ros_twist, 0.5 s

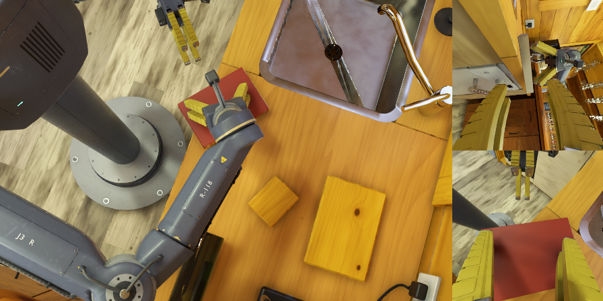R 359 217 37, -47 35 -81, 60 80 0, 110. L 229 283 13, 84 -54 0, 0 0 100, 71. Camera 545 -32 1002, -9 16 -98, 81 58 2

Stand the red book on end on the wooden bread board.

right_twist: {linear: {x: -0.034, y: -0.013, z: 0.000}, angular: {x: 0.00, y: -0.01, z: 0.72}}
right_gripper: {position: 0.110}
left_twist: {linear: {x: 0.000, y: 0.000, z: 0.000}, angular: {x: 0.00, y: 0.00, z: 0.00}}
left_gripper: {position: 0.070}
